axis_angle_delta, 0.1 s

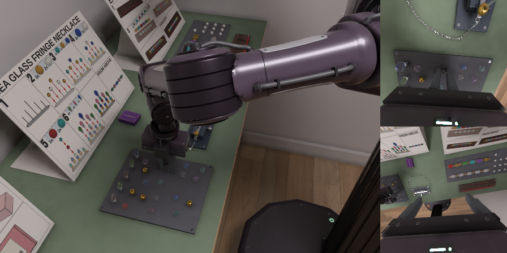R 539 -165 361, 0 0 -100, 0 -100 0, 110. L 469 212 14, 0 0 -100, -100 -10 0, 13. Camera 206 757 724, 25 -68 -68, -94 -35 1

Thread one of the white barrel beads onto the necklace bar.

right position: 0.0 0.0 0.0; rotation: 0.56 -0.03 -0.83 0.1
left position: -0.1 -0.6 0.3; rotation: 0.89 -0.02 -0.45 0.1; gripper: 0.0
